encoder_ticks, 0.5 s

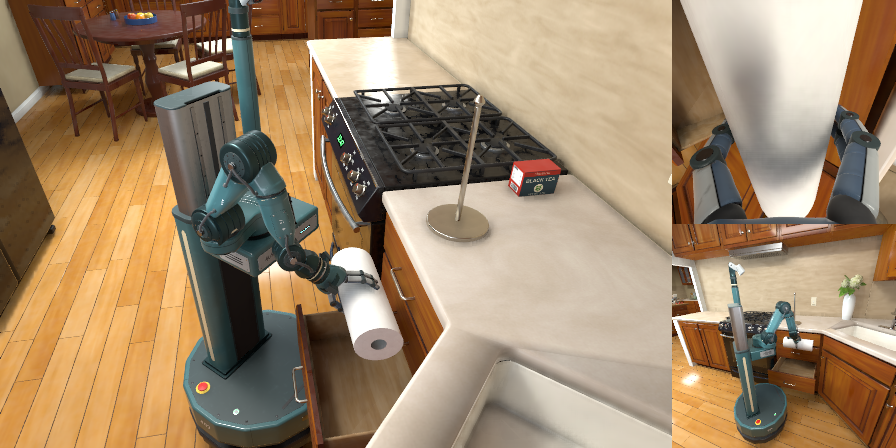R joints 77 -79 23 143 -53 -36 16, 420 -13 809, 52 50 -69, 50 49 72, 92, tips 0 -55 123, 10 52 124, -10 52 124. Torso joints 558. Camera 852 -728 1612, -47 67 -57, 82 57 0
2922,1145,2312,3672,1439,1633,2225,92,0,-55,123,10,52,124,-10,52,124,558

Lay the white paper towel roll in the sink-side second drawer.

2988,1000,2587,3572,1678,1571,2018,77,0,-25,124,10,30,126,-10,28,125,559
